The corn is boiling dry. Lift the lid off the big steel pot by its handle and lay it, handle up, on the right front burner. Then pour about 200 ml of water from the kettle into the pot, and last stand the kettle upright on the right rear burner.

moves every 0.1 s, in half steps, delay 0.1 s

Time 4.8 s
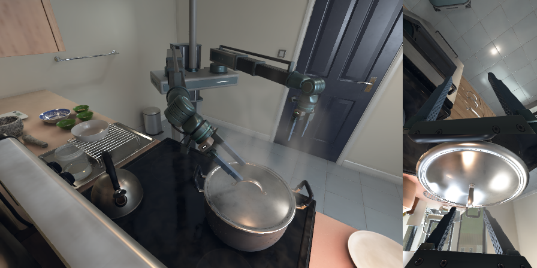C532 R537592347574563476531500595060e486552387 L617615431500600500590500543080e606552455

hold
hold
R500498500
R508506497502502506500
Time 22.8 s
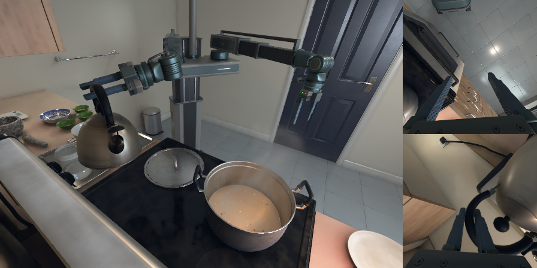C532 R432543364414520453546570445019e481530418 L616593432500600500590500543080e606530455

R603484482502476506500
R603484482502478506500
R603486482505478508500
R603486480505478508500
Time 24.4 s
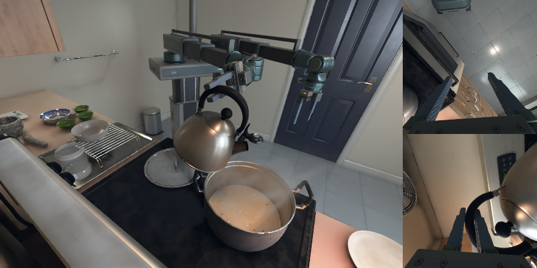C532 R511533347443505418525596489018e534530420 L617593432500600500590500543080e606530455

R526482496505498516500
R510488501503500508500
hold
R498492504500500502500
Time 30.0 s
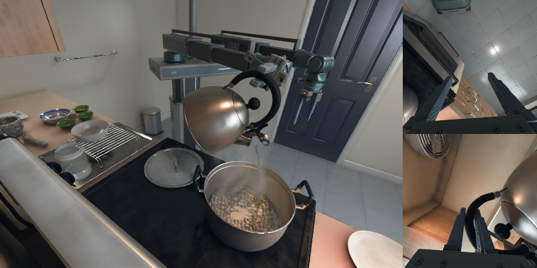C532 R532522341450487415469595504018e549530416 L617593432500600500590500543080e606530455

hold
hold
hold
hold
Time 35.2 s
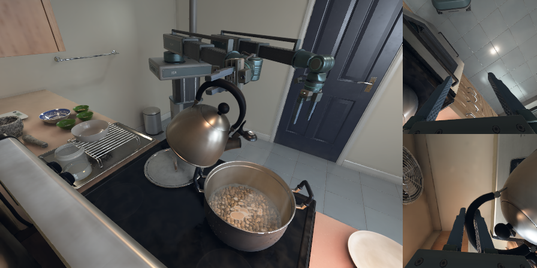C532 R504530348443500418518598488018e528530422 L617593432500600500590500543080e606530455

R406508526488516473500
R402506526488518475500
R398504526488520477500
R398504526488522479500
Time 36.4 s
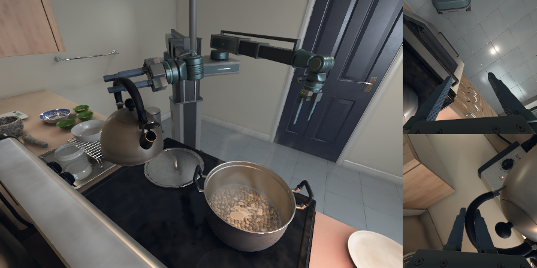C532 R440536362413510451536579451018e488530418 L616593432500600500590500543080e606530455

R412506525493524491500 L500496502
R422504522493520493500
R439502519494516494500
R457500515494512494500
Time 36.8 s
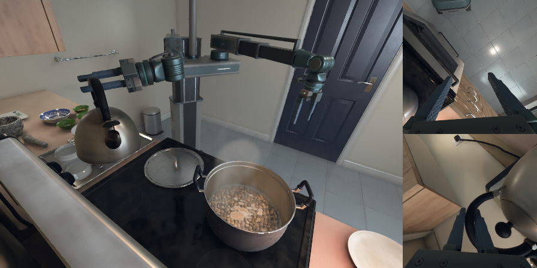C532 R423538366407513465532576443018e477530414 L616593431500600500590500543080e606530455

R477500510
hold
hold
hold
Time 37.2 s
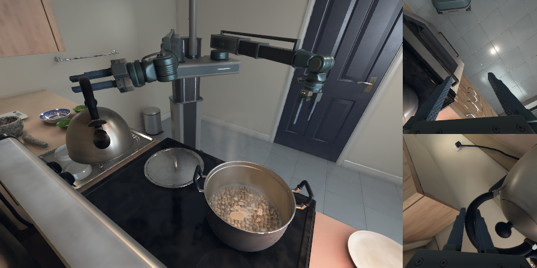C532 R420539367407514467531575442018e474530413 L616593431500600500590500543080e606530455

hold
R502496504496500498500
R502494506
R503494508
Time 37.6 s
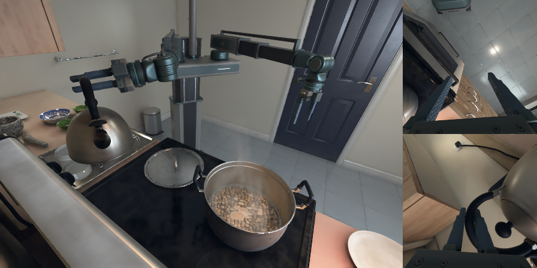C532 R420539367407513467532574441018e475530413 L616593431500600500590500543080e606530455

hold
hold
hold
R500496504
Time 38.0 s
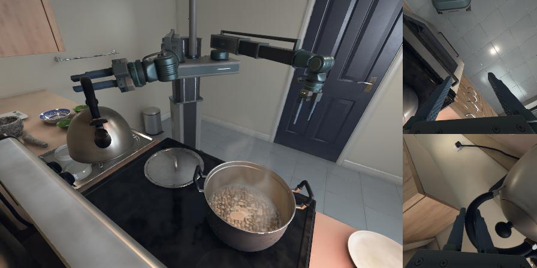C532 R420538367407513467531574441018e475530413 L616593431500600500590500543080e606530455

R500502504e500508498 L500502504e502508498
R500512504e500518498 L500512504e500518498
R500524504e500528498 L500524504e502528498
R500532504e500538498 L500534502e502538498
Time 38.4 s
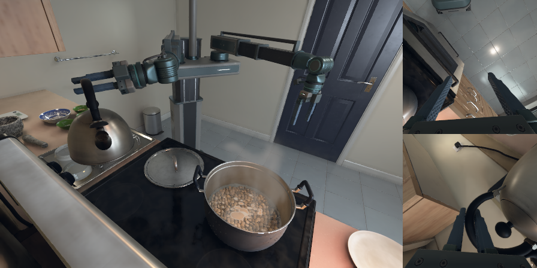C532 R420542367407513467531574441018e475533413 L616596432500600500590500543080e606533455

R500540504e500542498 L500542502e502542498
R500548504e500546498 L500548502e502546498
R500554502e500546498 L500554504e502546498
R502550502e500544498 L500552504e502544498
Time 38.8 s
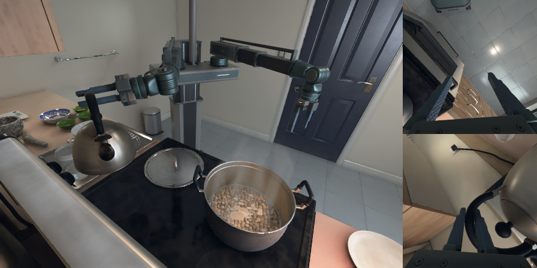C532 R420552367407514467532574441018e474542413 L616605432500600500590500543080e606542455

R502548504496500500500e502544498 L500554504e502544498
R502544504e502544500 L500552502e502544498
R500546504e500544500 L500554502e502544498
R500546504e500546498 L500554502e502546498
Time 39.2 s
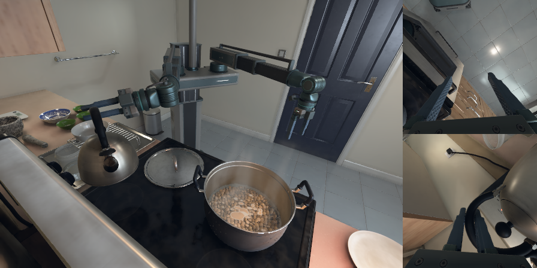C532 R420562367407515467533574441018e475552413 L616615431500600500590500543080e606552455

R500546504e500546498 L500554504e502546498
R500544504e500544498 L500554504e502544498
R500544504e500546498 L502554504e502546498
R500544504e502546498 L502554502e502546498
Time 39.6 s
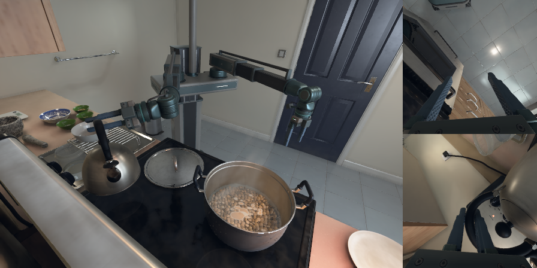C532 R420572367407515467533574441018e474562413 L616625432500600500590500543080e606562455

R502546504e502544498 L500554502e502544498
R502546504e502544498 L500554502e500544498
R500546504e500544498 L500554504e500544498
R500544504e500544498 L500554504e500544498
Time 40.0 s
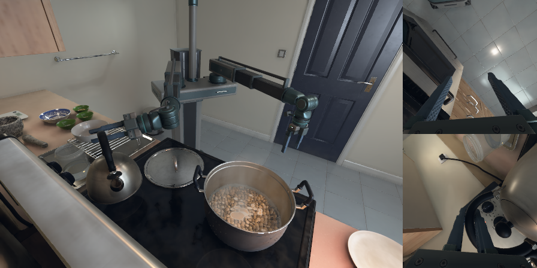C532 R420582367407515467533574441018e475572413 L616636432500600500590500543080e606572455

R500546502e500544498 L500554502e500544498
R502546502e502544498 L500554502e500544498
R500544502e500546498 L500554502e500546498
R500542504e500544500 L500550504e500544500
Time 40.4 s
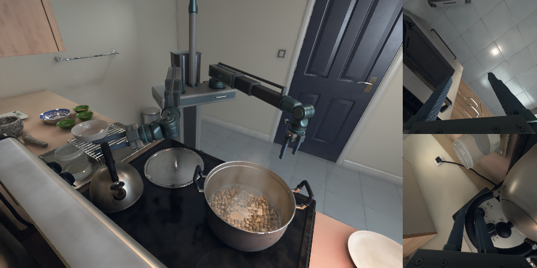C532 R420592367407515467533574441018e475582413 L616646432500600500590500543080e606582455

R500536504e502544500 L500544504e500544498
R502528504e502540500 L500534502e502540498
R502516504e502526500 L500520502e502526498
R500504504e500510498 L500506502e500510498
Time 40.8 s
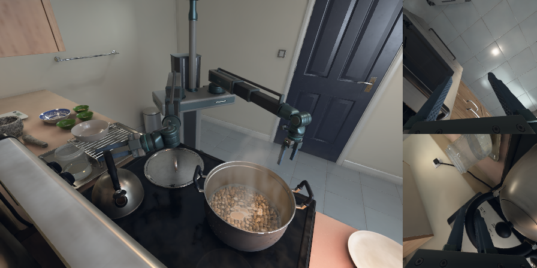C532 R420599367407513467531574441018e475590413 L616653432500600500590500543080e606590455

hold
hold
R500494502
hold
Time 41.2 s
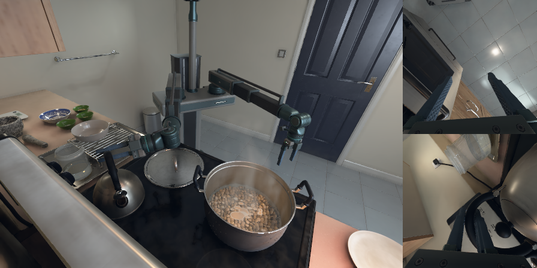C532 R420599367407513467531574440018e475591413 L616654432500600500590500543080e606591455

hold
hold
hold
R500494504498500498500
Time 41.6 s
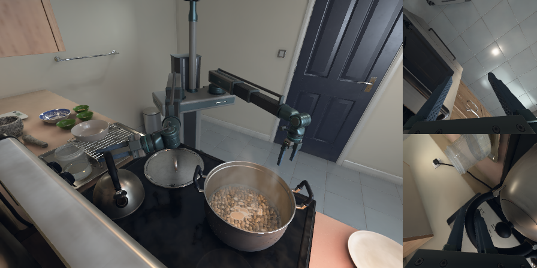C532 R420599367407513467531574440018e475591413 L616654432500600500590500543080e606591455

hold
hold
R500494502
R500496502500500500524
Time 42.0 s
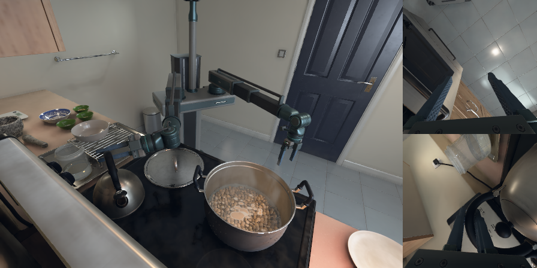C532 R420599367407513467531574440018e475591414 L616654432500600500590500543080e606591455

hold
hold
hold
L500496502
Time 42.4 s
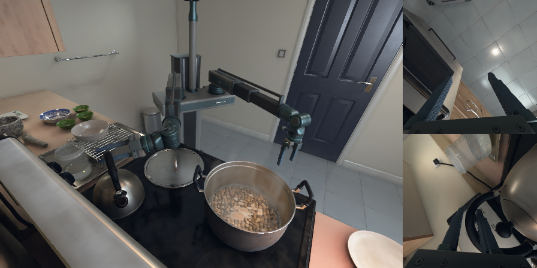C532 R420599368407513467531574441041e475591413 L616654432500600499590500543080e606591455

hold
R500496502
hold
hold
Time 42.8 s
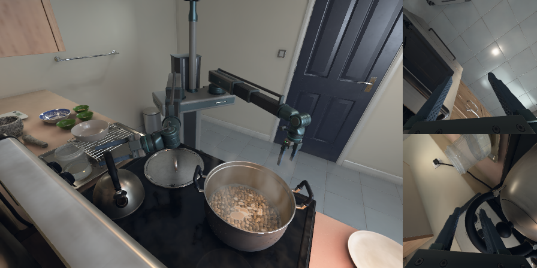C532 R420599367407513467531574440042e475591413 L616654432500600500590500543080e606591455

hold
hold
hold
hold
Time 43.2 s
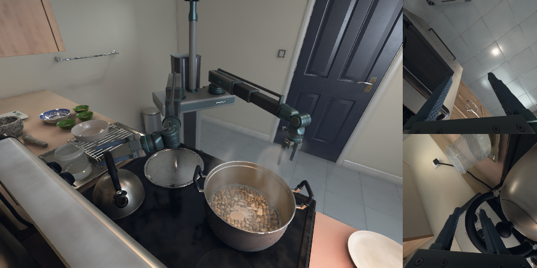C532 R420599367407513467531574440042e475591413 L616654432500600500590500543080e606591455

R498498502
hold
hold
R500496502500500500500
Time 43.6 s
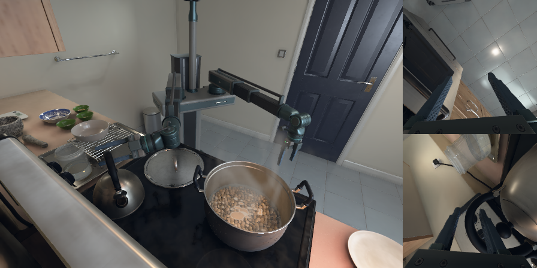C532 R420600367407513467532574441042e474591413 L616654432500600500590500543080e606591455

hold
R510494505
R525492510500500502500
R539490515
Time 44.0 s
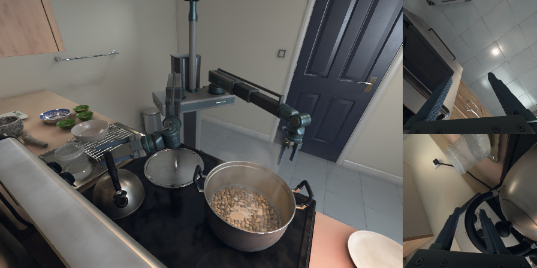C532 R422599368406513467531574441042e477591414 L616654432500600500590500543080e606591455

R548488518498500502500
R552486522498500504500
R554486522498500504500
R552486522498500504500
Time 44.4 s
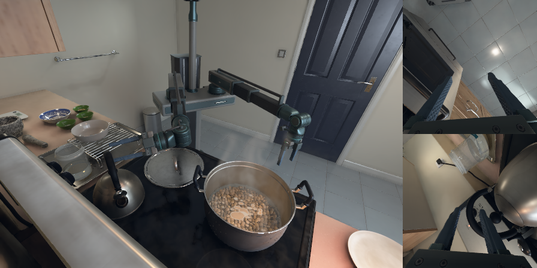C532 R433597372406510467529574440042e486591418 L616654432500600500590500543080e606591455

R552488520498500504500
R545488516
R533490513498500502500
R517492509
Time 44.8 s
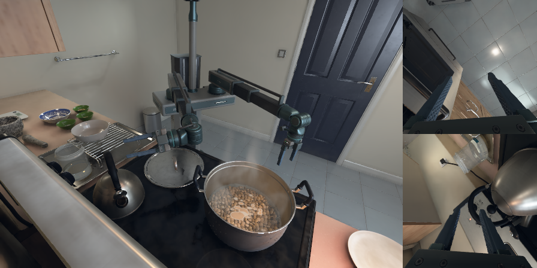C532 R442596375406508467528574439042e494591421 L616654432500600500590500543080e606591455

hold
R500496502
hold
hold
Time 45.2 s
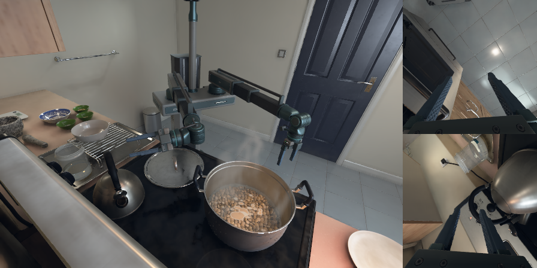C532 R443596376406507467528574439042e495591421 L616654432500600500590500543080e606591455

hold
hold
hold
hold
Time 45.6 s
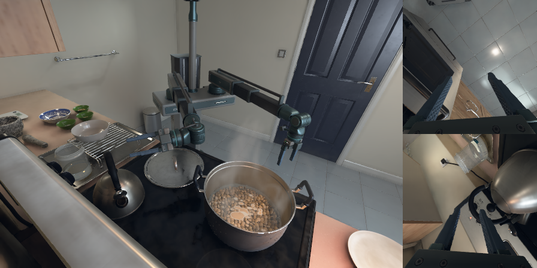C532 R443596376406507467528574439042e495591421 L616654432500600499590500543080e606591455

hold
hold
hold
hold
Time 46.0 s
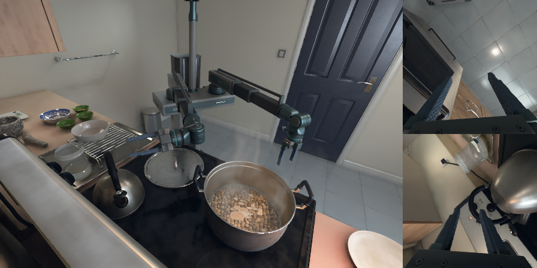C532 R443596376406507467528574439042e495591421 L616654432500600499590500543080e606591455

hold
hold
hold
hold
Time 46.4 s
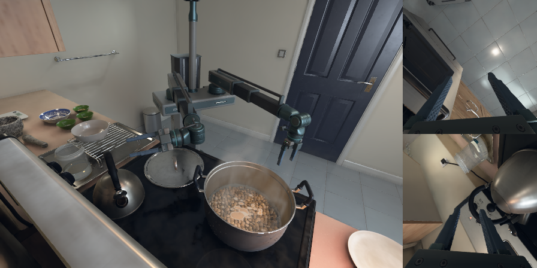C532 R443596376406507467528574439042e495591421 L616654432500600499590500543080e606591455

done
